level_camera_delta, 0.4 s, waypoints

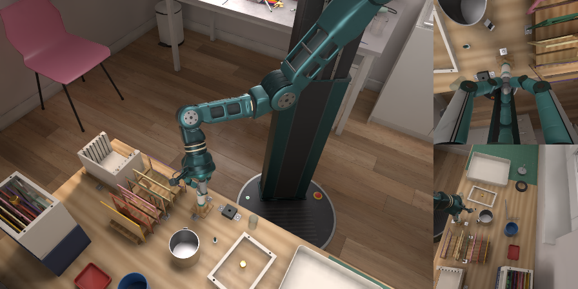R -55 819 539, 1 100 1, -29 0 96, 15, tips 0 -15 151, 14 8 151, -14 8 151. Base. Camera 959, 0 76 65, 100 0 0

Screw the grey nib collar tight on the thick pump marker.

R501501500500601500485t500517491i479488486m522487485 B500500500
